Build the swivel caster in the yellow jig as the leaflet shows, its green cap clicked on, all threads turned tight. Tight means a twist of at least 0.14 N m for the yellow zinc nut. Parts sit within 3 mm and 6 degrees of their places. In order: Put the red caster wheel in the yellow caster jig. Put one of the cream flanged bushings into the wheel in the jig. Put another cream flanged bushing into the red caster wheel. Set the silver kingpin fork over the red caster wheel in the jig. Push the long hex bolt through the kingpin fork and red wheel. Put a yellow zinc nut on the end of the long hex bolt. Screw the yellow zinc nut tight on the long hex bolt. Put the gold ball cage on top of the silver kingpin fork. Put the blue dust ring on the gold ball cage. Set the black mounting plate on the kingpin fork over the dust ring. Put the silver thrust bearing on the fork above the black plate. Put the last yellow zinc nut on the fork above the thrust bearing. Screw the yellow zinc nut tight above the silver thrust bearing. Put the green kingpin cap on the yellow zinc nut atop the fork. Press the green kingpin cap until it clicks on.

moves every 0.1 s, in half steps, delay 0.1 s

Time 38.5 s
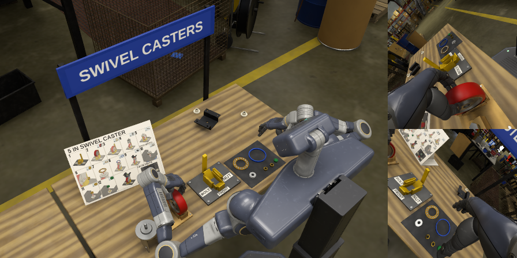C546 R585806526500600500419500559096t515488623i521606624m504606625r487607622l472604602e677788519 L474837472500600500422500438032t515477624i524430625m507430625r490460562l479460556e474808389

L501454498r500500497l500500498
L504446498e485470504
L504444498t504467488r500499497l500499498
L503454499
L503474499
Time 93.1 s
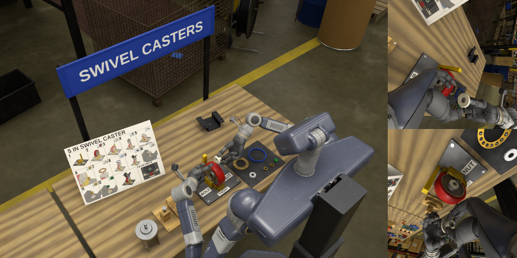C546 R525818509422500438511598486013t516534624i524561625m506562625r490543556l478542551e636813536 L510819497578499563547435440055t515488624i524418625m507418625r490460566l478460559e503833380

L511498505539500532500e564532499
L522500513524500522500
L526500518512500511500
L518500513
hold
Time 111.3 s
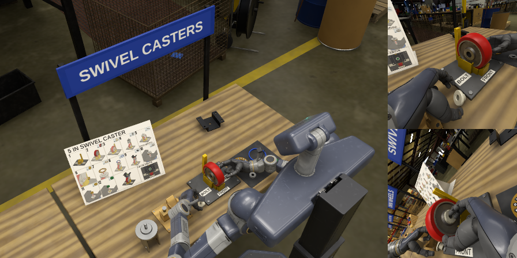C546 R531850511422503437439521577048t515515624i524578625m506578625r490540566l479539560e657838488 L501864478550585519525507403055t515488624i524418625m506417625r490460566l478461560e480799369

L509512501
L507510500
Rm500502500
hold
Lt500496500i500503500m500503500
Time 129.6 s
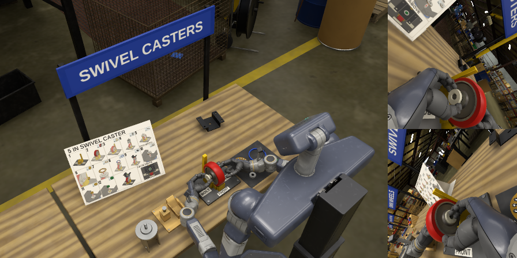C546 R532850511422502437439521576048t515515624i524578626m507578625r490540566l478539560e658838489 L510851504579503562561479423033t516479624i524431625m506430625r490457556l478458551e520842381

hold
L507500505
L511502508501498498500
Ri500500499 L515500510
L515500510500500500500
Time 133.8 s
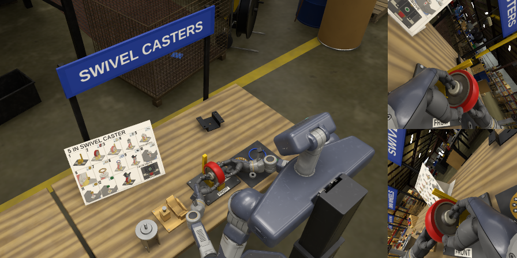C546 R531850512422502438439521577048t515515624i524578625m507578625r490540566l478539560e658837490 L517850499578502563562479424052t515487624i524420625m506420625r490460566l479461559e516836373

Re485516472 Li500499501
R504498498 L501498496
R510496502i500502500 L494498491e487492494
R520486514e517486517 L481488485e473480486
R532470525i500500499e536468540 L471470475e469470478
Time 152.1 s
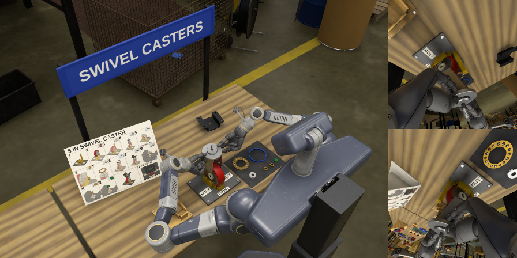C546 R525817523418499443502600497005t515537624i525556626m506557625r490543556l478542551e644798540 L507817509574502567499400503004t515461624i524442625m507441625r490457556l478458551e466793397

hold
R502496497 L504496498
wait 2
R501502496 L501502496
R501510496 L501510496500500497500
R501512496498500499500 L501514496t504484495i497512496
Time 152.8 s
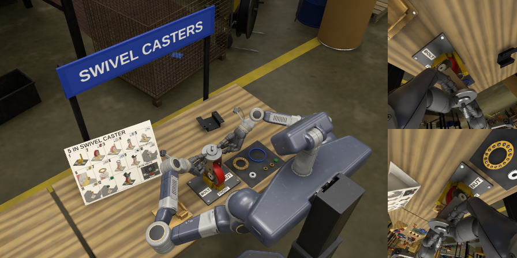C546 R525819523418499443502600497005t515537624i525556626m506557625r490543556l478542551e644799540 L507818509574501567499400504004t515461624i524442625m507441625r490457556l478458551e466795397

R501512496 L502514497
R502518497 L502518497
R502524497 L502524497
R502528497e498512496 L503528500
R501530498e498512496 L503530500e503510502
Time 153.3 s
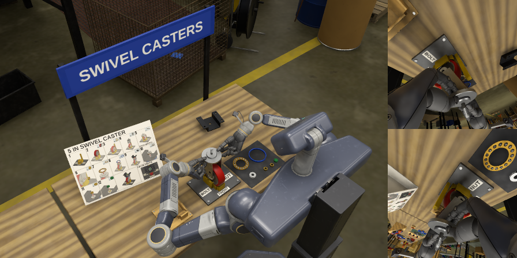C546 R525826523418500443502600496005t515537624i525556626m506557625r490543556l478542551e644802538 L507825509574501567498400504004t515461625i523442626m507441625r490457556l478458551e468799396

R501526498e496514495 L504528498
R502520497e496512495 L502522497
R502516497e498510496 L502518497
R502512497e497508498 L504512498
R501506498e497504500 L504506498
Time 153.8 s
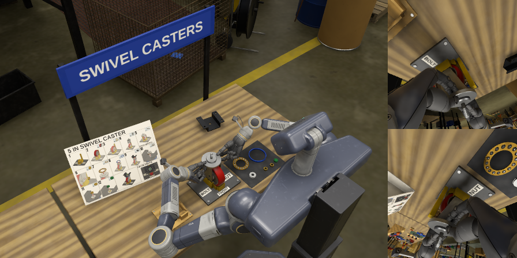C546 R525832523418500443502600496005t515537624i525556626m506557625r490543556l478542551e644805537 L507831509574501567498400504004t515461625i523442626m507441625r490457556l478458551e469801396

Re497500500
hold
hold
R502500497t503513495i497489496m500492496 L504500498t503488495i499508496m499510495
Rt501505499i499496499m500497499 Lt501496499i500503499m499503499
Rt500499500i500501500m500501500 Lt500501500i500499500m500499500
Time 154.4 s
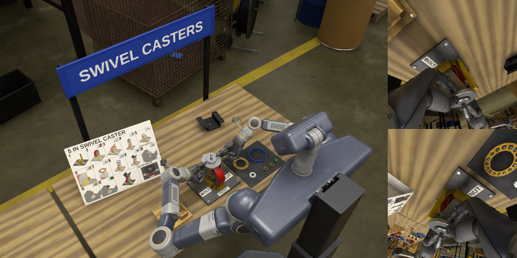C546 R525833523418499443502600496006t515536625i524556626m506557625r490543556l478542551e644805537 L507832508574501567498400504006t515463625i524442625m507442625r490457556l478458551e469801396

Rt500498500i500503500m500503500 Lt500502500i500497500m500497500
Rt500497500i500504500m500504500 Lt500502500i500496500m500496500
Rt500497500i500504500m500504500 L501498498t500503500i500495500m500495500
Rt500491500i501513500m500510501r500498504l501498504 Lt500511499i500491500m500488500r500502504l501502503
Ri500513499r500499504l500499503 Li500494500m500488500r500501504l500501503
Ri500512499m500508501r500498507l501498506 Li500496500m500490500r500502507l501502505
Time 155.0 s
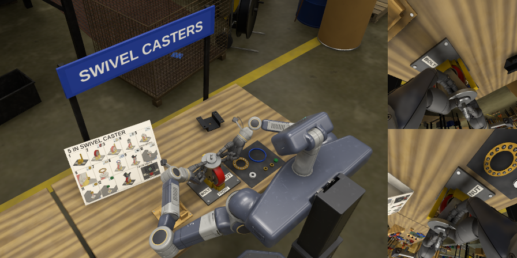C546 R525833523418499443502600496025t515527625i525568626m506566625r490541559l478541553e643805537 L507832508574501567498400504025t515472624i524433625m507430625r490459559l478459553e469801396

Ri499502499m500506500 Lt500503500m500498500l500501502
R503498500i499497500m501505500r500500504l500499502 L500500497r500500504l500500502
R513498509r500500502l500500502 L488498486m500503500r500500502l500500502
R528496520m500499501r500500502 L473496476m500504500r500500502
R542490527m500496500 L464490465r500500502
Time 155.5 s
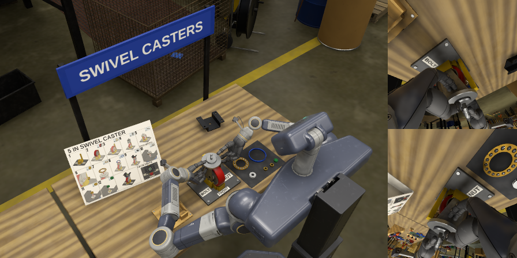C546 R527833525418500443502600496031t515525625i524569625m507573625r490541564l478539557e646805536 L505832507574501567498400504030t515475624i524432625m507429625r490459564l478460557e469801394

R550484530r500500502l501500501e537490489 L461484458r500500502l501500501
R545482527 L465482463l501500501
R533486519l500500501 L475486473
R517492510 L487492484l500501501
R506496502 L496496495
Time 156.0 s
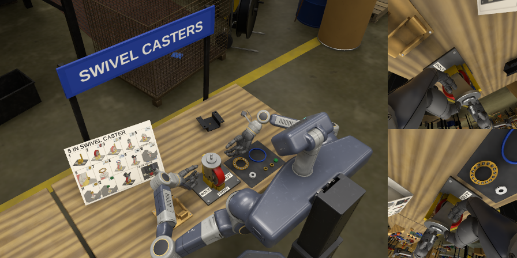C546 R538829531418500443502600496029t515525625i524568625m507569625r490541566l479539559e653804533 L496829498574501567498400504028t515475624i524432625m507431625r490459566l479460559e471800386

hold
hold
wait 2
L502500497
R500500497
hold
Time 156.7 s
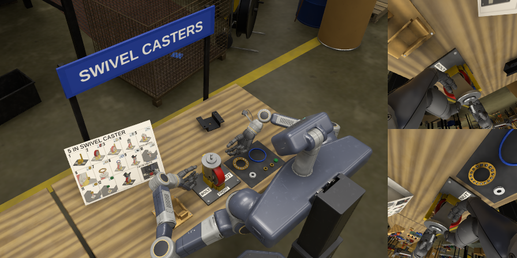C546 R538829532418500443502600496029t515525625i524568625m507569625r490541566l478540559e653804533 L496829498574501567498400504028t515475624i524432625m507431625r490459566l478461559e471800386

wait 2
Li500498501m500501500
Lt500508502i499489502m499508496
Lt500522502i497476502m498519479
Lt500530500i495472499m499524460
Lt500528497i495474496m501516458
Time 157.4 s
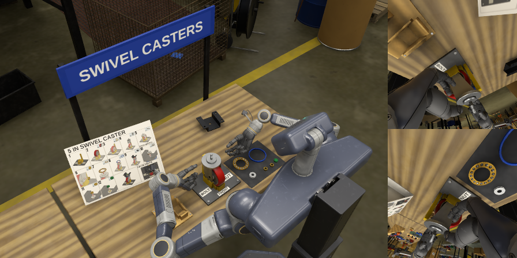C546 R538829531418500443502600496029t515525625i524568625m507569625r490541566l478540559e653804533 L496829498574501567498400504048t515494626i521410628m505451604r490459566l478461559e471800386

Lt500518496i494485496m501506472
Lt500509498i496492498m501501490
Lm500500496
hold
hold
Rt500496501i500506502m499495497
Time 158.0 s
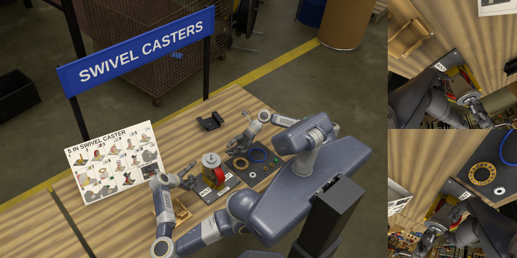C546 R538829531418500443502600496029t515525625i524568625m507569625r490541566l478540559e653804533 L496829498574501567498400504071t515512623i515394624m506457575r490459566l478461559e471800386

Rt500484502i497519503m498483485
Rt500472500i496526501m499476467
Rt500470498i492530497m501481456
Rt500477497m501492466
Ri496511497m501498484
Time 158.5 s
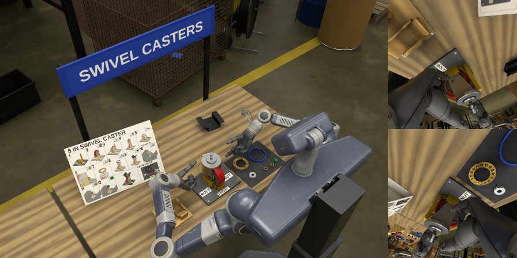C546 R538829531418500443502600496068t515491624i516604624m506543578r490541566l478540559e653804533 L496829498574501567498400504071t515512623i515394624m506457575r490459566l478461559e471800386

Rm500500495
Rm500500498
Rt500504501i499498501 L500498497t500495501i500502500
R511502498512496501500t500514501i499490501 L493498490496502509500t500486502i500510502
R523506502527492500500t500516501i500489501 L481500479490508525500t500485500i500515501l501500500e483454503
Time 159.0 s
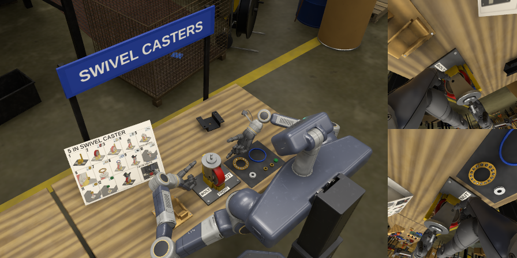C546 R538829531418501442502600499065t515493624i515602625m506543575r490541566l478540559e653803533 L495829497574504567501400505064t515507624i515398624m506457575r490459566l478461559e470799386

R537510504543486498500t500513500i500486501 L470502466483514537500t500487496i500516495e478430504
R548512505554482499500t500511500i500487500 L461502458480518549500t500490491i500513491e478416507
R553514505560480498500t500514500i500487500 L457502453475520556500t501488483i501512483
R555516505564478496500t500514500i500488500 L459502451474520558500i501510487
R557514503566478497500t500512500i500488500e546464476 L459504451476520559500t501489490i501510492
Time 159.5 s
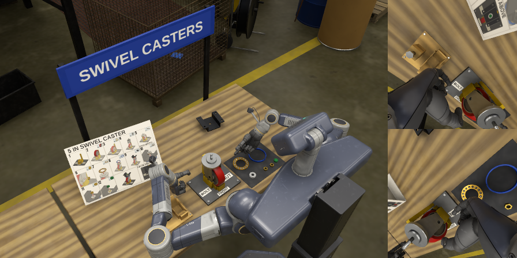C546 R551835533429534438499587549032t515515624i515581625m506543575r490541566l478540559e664796529 L484832485571551548547414520031t517486610i516422610m506457575r490459566l479461559e466777387

R555516502566478497500t500499500i500498500e551466470 L457506453476520559500t499499499i499499501m500500499
R555516502563476498500t501504499i501493499m500500498r500500498l501500499 L457504453474522558500t500499499i500501500
R555516502561472497500t500501500i500495500m500501500r500499500l501499500 L459506451474522558500t500496499i500504499e504430522
R556518500559466493500t500503500i500496500 L461508451476520559500i500501498e505446521
R556520500554460489500t500500501m500500501r500500501l500500501 L461510451476520559500i500504499e502472518
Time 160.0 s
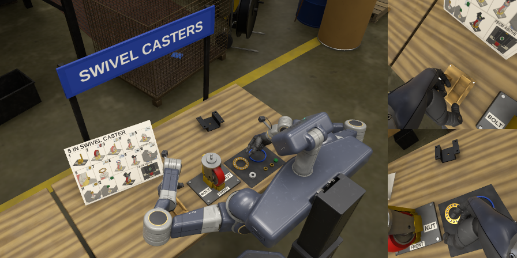C546 R569842535448573455479540589022t515521624i515572625m506544574r490540566l479539559e677789518 L469836469532593517591465521021t517478606i516427608m506457574r490459566l479461559e466758391

R555520502548456487500t500508499i500493499m500500499r500500499l500500499 L464520455475520556500t500499500i500501500e498488528
R552518503545452485500t500501500i499500500m500499500r500501500l500501500 L466532459477518553500t500499500i501506499m500500499r500500498l500500499e495492538
R552518503543448484500t501508498i501492499m500500499r500500499l500500499 L476542471483512537500i500501500m500500501r500501500l500500501e492504536
R552520503541448480500t500498500i500502500m500500501r500500501l500500501 L490544486493506517500t500498499i500504499m501500500r500500499l500499500e491520523
R552520500541448480500i500501500 L497532493498502506500t501500500i500499500m500500501r500500501l500500501e496520517
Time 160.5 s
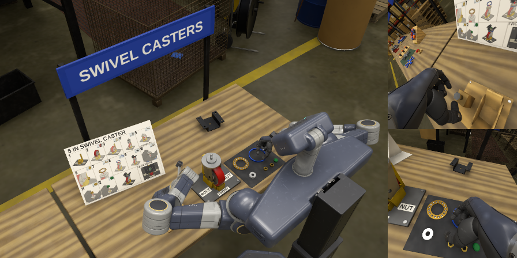C546 R583847536476593471445512583014t516527623i516567625m506543574r490540566l479539559e684778510 L462845461501600500599499512018t516477606i517431607m506457574r490460566l479461560e465758398

R552520500540448482500i499503501
R550528499537450482500e508458486 Lt500501501i500498501
R547540499535454481500r500500499e503476492
R534548500526468487500 L501500498
R516550499512484494500
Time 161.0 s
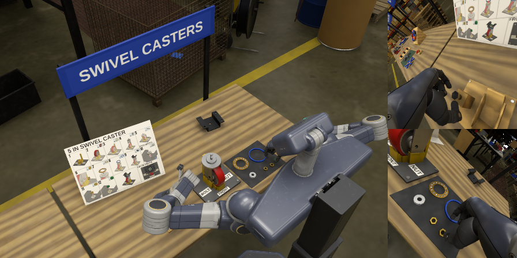C546 R596857537499600498416500554019t515523624i515571626m506543574r490540566l479539560e687771506 L462846461500600500599500512019t517477607i517430608m506457574r490460566l478461560e465759399

R504534498504494498500
R501512498
hold
hold
hold
R501504498499510502500 L500510497500496500500
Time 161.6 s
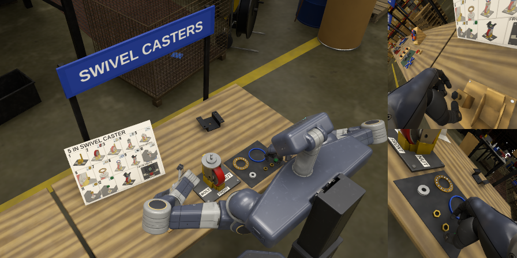C546 R597862537500600500414500551019t515523624i515571626m506543574r490540566l479539560e687775506 L462846461500600500599500512019t517477607i517430608m506457574r490460566l478461560e465759399

R503508500499520502500 L500520497499494502500
R503510500500524500500e506556470 L500522497
R503510500500522500500e498544482 L500518497500498500500
R501518498500516500500e497530493 L501512498
R500522497500510500500e497516505
